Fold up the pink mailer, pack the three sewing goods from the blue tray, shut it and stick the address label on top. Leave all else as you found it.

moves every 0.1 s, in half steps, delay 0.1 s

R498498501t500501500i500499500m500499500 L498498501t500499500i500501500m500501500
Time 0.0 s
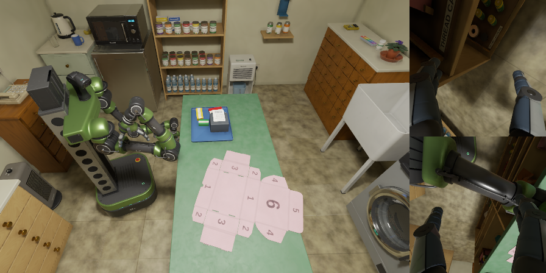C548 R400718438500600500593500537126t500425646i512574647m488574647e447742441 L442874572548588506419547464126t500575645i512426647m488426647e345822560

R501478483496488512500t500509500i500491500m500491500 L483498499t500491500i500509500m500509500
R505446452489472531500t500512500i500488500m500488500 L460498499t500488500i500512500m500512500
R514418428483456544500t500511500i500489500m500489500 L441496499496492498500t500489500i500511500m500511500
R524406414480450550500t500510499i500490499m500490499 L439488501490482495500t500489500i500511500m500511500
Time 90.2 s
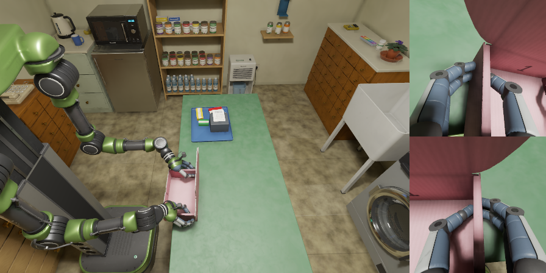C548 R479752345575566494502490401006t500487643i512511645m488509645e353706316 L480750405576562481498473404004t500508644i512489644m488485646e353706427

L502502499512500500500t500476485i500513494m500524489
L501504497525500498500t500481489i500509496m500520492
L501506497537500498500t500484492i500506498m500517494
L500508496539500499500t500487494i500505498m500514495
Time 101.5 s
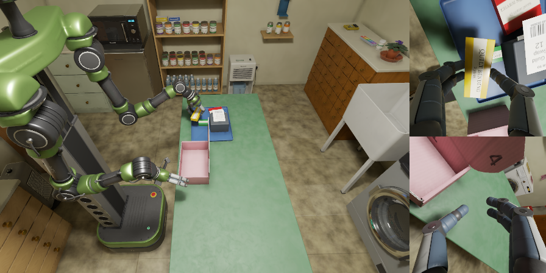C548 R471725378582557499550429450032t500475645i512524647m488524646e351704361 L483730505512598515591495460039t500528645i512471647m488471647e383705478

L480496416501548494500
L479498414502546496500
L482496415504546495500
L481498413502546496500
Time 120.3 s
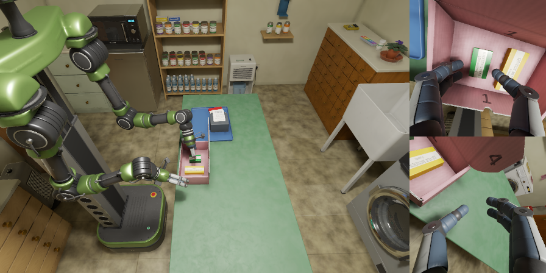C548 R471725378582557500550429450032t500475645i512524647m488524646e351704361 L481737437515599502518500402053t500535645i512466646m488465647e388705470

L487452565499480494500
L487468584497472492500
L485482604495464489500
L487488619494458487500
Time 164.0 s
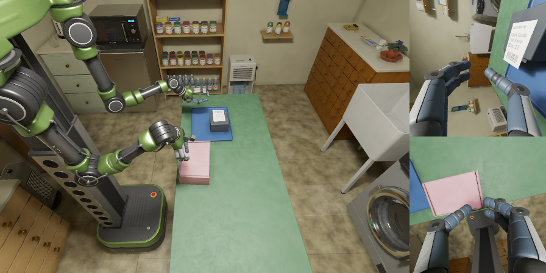C548 R476697397525597499485503401022t500480646i512518646m488519646e383681365 L500711521598521504479598499025t500522646i512479647m488480646e374681476

R497558499e497554499 L497558499e501554502
R497554499e500554500 L497552499e501554502
R497552499e503554501 L497550499e501554502
R497550499e503554501 L497550499e501554502
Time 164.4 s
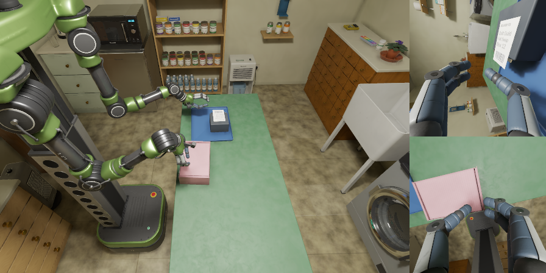C548 R476707397525597499485503401022t500480646i512518646m488519646e382690365 L500720521598521504479598499025t500522646i512479647m488480646e374691476

R497550499e503554501 L497550499e501554502
R497550499e503554501 L499550498e501554502
R497554499e502554499 L499552498e501554502
R499552498e502554499 L499552498e501554502
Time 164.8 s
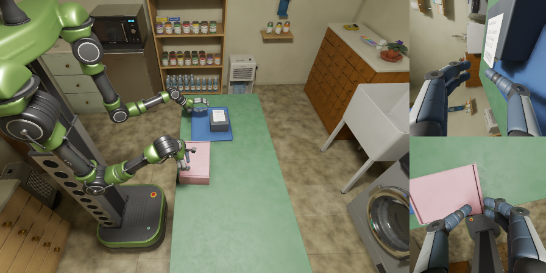C548 R476717397525597499485503401022t500480646i512518646m488519646e382699365 L500731521598521504479598499025t500522646i512479647m488480646e374700476

R499552498e503554501 L497552499e501554502
R499546498e506554501 L497546499e501554502
R497534499e507548500 L497534499e501548502
R497518499
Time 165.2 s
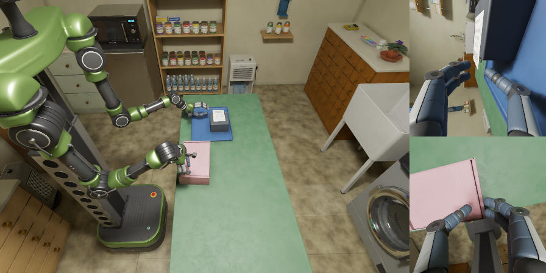C548 R476724397525597499485503401022t500480646i512518646m488519646e383708365 L500738521598521504479598499025t500522646i512479647m488480646e374709476

hold
hold
hold
L517502501
L537502503
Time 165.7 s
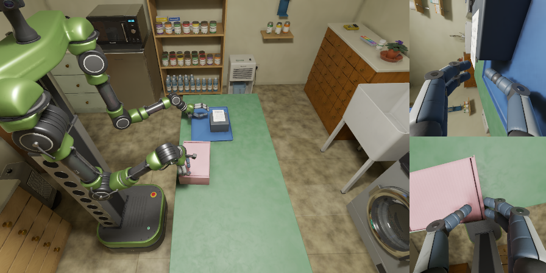C548 R476725397525597499485503401022t500480646i512518646m488519646e383710365 L500739521598521504479598499025t500522646i512479647m488480646e374710476

L553502505
L554500504
L550500501
L545500500
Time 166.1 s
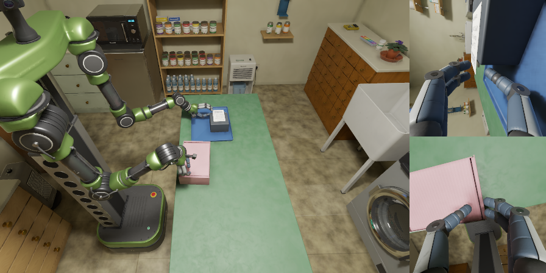C548 R476725397525597499485503401022t500480646i512518646m488519646e383710365 L508739522598521504479598499025t500522646i512479647m488480646e382710480

L531498500
hold
hold
hold
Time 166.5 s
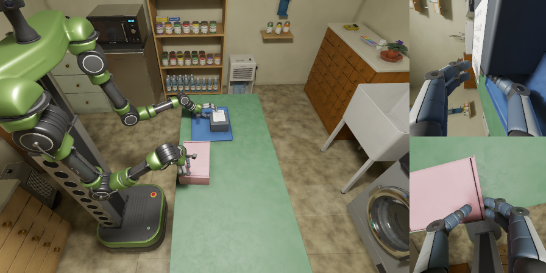C548 R476725397525597499485503401022t500480646i512518646m488519646e383710365 L513739522598521504479598499025t500522646i512479647m488480646e385709481

hold
Lt500494500i500505500m500505500
hold
Lt500494500i500505500
Lt500494500i500505500m500505500
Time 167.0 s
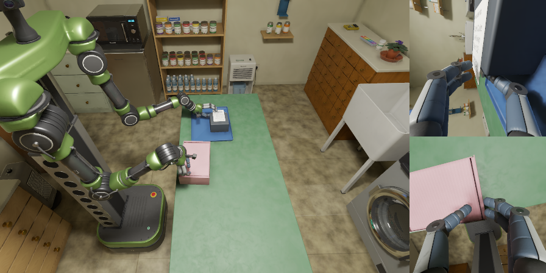C548 R476725397525597499485503401022t500480646i512518646m488519646e383710365 L513739522598521504479598499015t500516646i512484647m488484646e385709481

Lt500494500i500505500m500505500
Lt500494500i500505500m500505500
Lt500494500i500505500m500505500
Lt500494500i500505500m500505500
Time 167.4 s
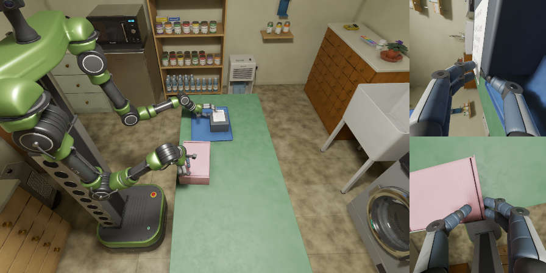C548 R476725397525597499485503401022t500480646i512518646m488519646e383710365 L513739522598521504479598499003t500509646i512489647m488489647e385709481

Li500505500m500505500
Li500505500m500505500
Lt500497498i500503499m500502499
Lt500492496i500505497m500505497
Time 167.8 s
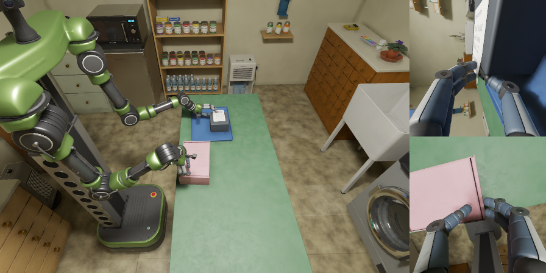C548 R476725397525597499485503401022t500480646i512518646m488519646e383710365 L513739522598521504479598499000t500507646i512491648m488492647e385709481

Lt500488494i500508496m500507496
Li500508496m500508496
Li500509496
hold
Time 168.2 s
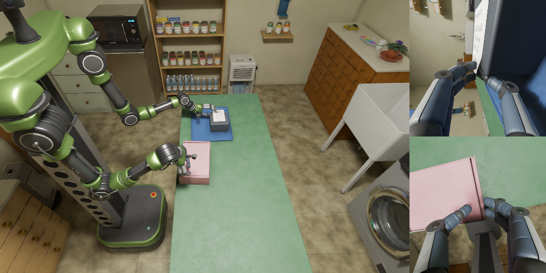C548 R476725397525597499485503401022t500480646i512518646m488519646e383710365 L514739522598521504479598499000t500505645i512491647m488492646e385709481

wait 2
L497492499
L496478498
L496462493500504500500
L494450483500508500500
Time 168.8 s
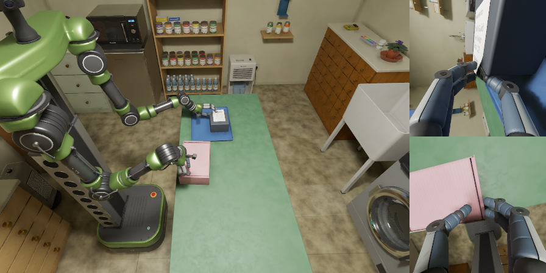C548 R476725397525597499485503401022t500480646i512518646m488519646e383710365 L513737522598521504479598499000t500505645i512492646m488492646e385709481

L490440469500516500500
L487430449502526499500
L484430432503534501500
L481440425503540501500
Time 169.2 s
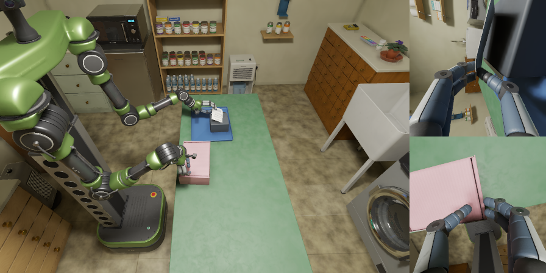C548 R475725397525597499485503401022t500480646i512518646m488519646e383710365 L512728516598521494479598502000t500505645i512492646m488492646e384709481

L479458418501544502500
L478476417500546500500
L478488417500546500500
L477494415500546500500
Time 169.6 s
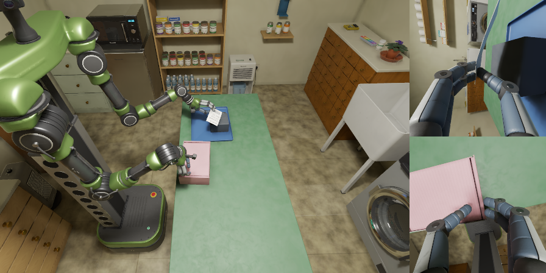C548 R476725397525597499485503401022t500480646i512518646m488519646e383710365 L509721502593522470479598508000t500505645i512492646m488492646e384709480

L479496414501546502500
L481496413501546502500
L481498413501546502500
L479498414500546500500
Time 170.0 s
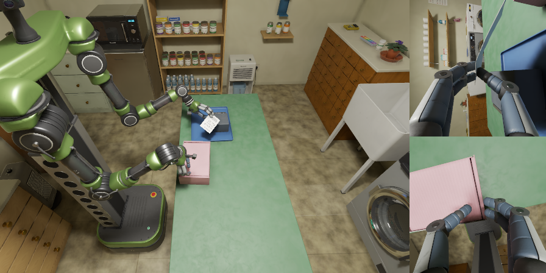C548 R476725397525597499485503401022t500480646i512518646m488519646e383710365 L505721486581523447481597514000t500505645i512492646m488492646e386709481

L479498414500548500500
L479496414500546500500
L481498413501546502500
L481500413501546502500
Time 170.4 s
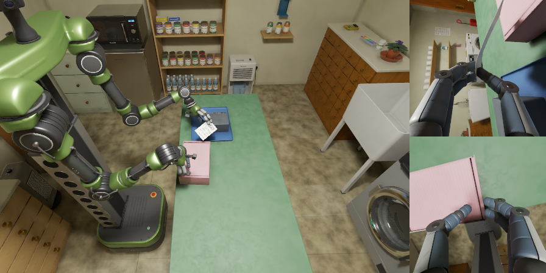C548 R476725397525597499485503401022t500480646i512518646m488519646e383710365 L502720471564523427486597518000t500505645i512492646m488492646e390708481

L481502413501546502500
L481502413501546502500
L481502413503546501500
L481502413503546501500
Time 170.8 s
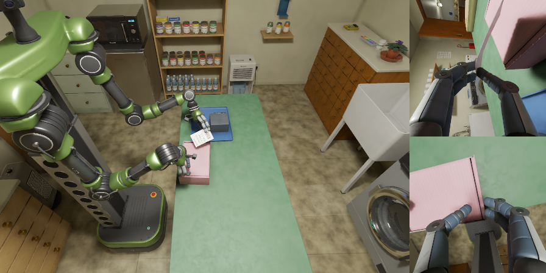C548 R476725397525597499485503401022t500480646i512518646m488519646e383710365 L499721456542524412490597522000t500505645i512492646m488492646e396707480

L482502412500546500500
L481504410501546502500
L481502410501546502500
L481502410501546502500
